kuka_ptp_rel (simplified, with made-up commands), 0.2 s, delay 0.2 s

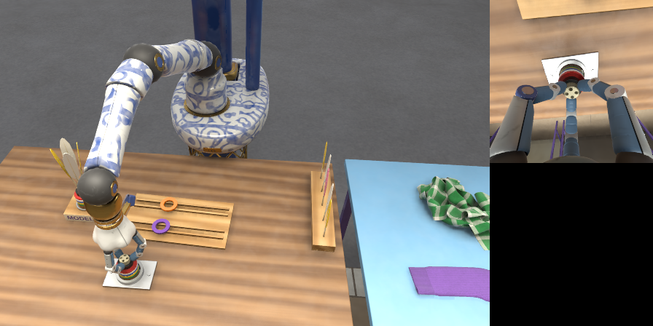R joints 19 60 18 56 -17 66 -55, 664 -116 76, 2 0 -100, 61 79 1, 21, tips 0 -17 144, 18 9 145, -16 9 144. Torso joints 572. Base. Camera 1155 207 885, -72 -5 -69, -7 100 1

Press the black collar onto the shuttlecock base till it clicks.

PTP_REL {A1 0.16, A2 -0.70, A3 0.07, A4 0.32, A5 0.11, A6 0.33, A7 -0.08}
GRIP(43.9)
SET_thumb({thumb_x 0.0, thumb_y -20.9, thumb_z 7.5})
SET_index({index_x 23.5, index_y 13.7, index_z 11.5})
SET_middle({middle_x -23.5, middle_y 13.7, middle_z 10.9})
